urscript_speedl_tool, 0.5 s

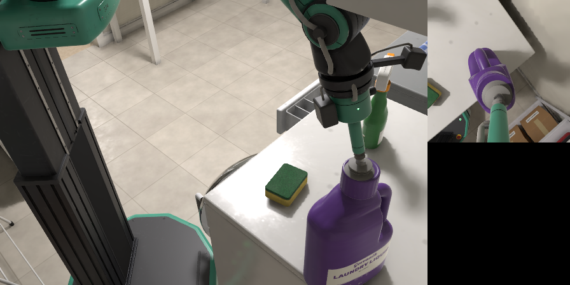R 185 530 457, 22 97 -13, 16 -17 -97, 0. Camera 1648, -6 68 73, 100 9 0

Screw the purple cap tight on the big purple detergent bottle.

speedl(in_tool([-0.001, -0.004, 0.005, 0.00, 0.00, -0.25]), a=5)
rq_move(255)
